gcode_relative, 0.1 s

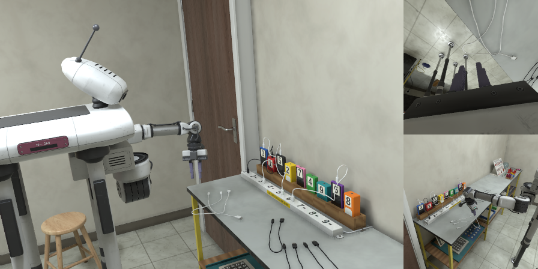R 580 318 153, -14 -27 -95, 88 -48 1, 25. Base. Camera 29 -1390 822, 32 91 -26, 93 -35 -10

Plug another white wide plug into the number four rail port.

G91 G1 X4.1 Y1.4 Z-1.1 A-0.1 B-0.1 C-6.8 S25.4
